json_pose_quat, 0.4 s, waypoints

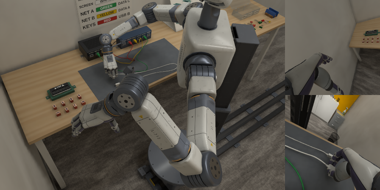R 495 -193 44, 0 0 -100, -41 91 0, 14, tips 15 32 124, 24 61 125, 6 61 125, -9 40 59, -21 39 54. L 397 483 478, 0 0 -100, -100 0 0, 96, tips 15 12 123, 21 -106 124, 4 -106 125, -13 -107 122, -28 -104 102. Base. Camera 243 875 1097, 4 -66 -75, -99 -10 4
{"right": {"position": [0.495, -0.193, 0.044], "rotation": [0.002, 0.209, -0.978, 0.000], "gripper": 0.014, "thumb": [0.015, 0.032, 0.124], "index": [0.024, 0.061, 0.125], "middle": [0.006, 0.061, 0.125], "ring": [-0.009, 0.040, 0.059], "little": [-0.021, 0.039, 0.054]}, "left": {"position": [0.397, 0.483, 0.478], "rotation": [0.000, 0.707, -0.707, 0.000], "gripper": 0.096, "thumb": [0.015, 0.012, 0.123], "index": [0.021, -0.106, 0.124], "middle": [0.004, -0.106, 0.125], "ring": [-0.013, -0.107, 0.122], "little": [-0.028, -0.104, 0.102]}, "base": [0.000, 0.000, 0.000]}

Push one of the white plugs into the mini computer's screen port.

{"right": {"position": [0.560, -0.223, 0.078], "rotation": [0.002, -0.048, -0.999, 0.001], "gripper": 0.000, "thumb": [0.018, 0.060, 0.114], "index": [0.022, 0.048, 0.120], "middle": [0.005, 0.050, 0.120], "ring": [-0.010, 0.040, 0.058], "little": [-0.021, 0.040, 0.052]}, "left": {"position": [0.396, 0.483, 0.478]}}
